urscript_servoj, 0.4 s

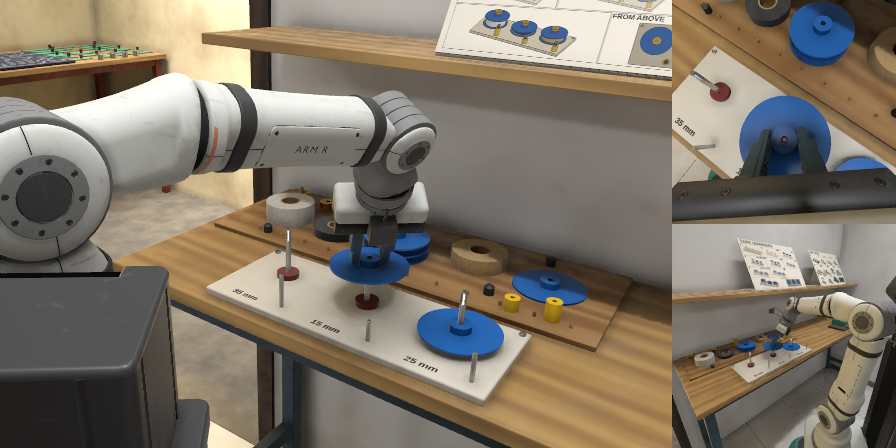R joints 53 -15 114 26 65 -62, 353 -246 84, 50 0 -87, 1 -100 0, 29. Torso joints 121. Base. Camera -397 -123 438, 92 -9 -38, -9 -100 3
servoj([0.9336, -0.2559, 1.9874, 0.4592, 1.1290, -1.0869])
rq_move(188)
set_torso([0.121])
set_base([0.000, 0.000, 0.0000])

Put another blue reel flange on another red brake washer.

servoj([0.9327, -0.2573, 2.0045, 0.4625, 1.1142, -1.0939])
rq_move(213)
